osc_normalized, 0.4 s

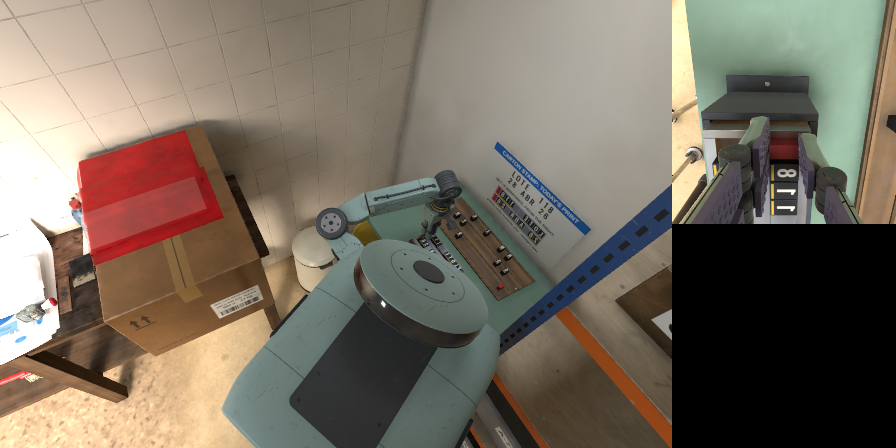R 589 124 120, 0 0 -100, 91 -42 1, 21. Base. Camera -184 -56 1209, 45 35 -82, 62 -79 0

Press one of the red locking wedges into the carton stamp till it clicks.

[0.001, 0.000, 0.019, 0.000, 0.000, 0.000, 0.40, 0.000, 0.000, 0.000]
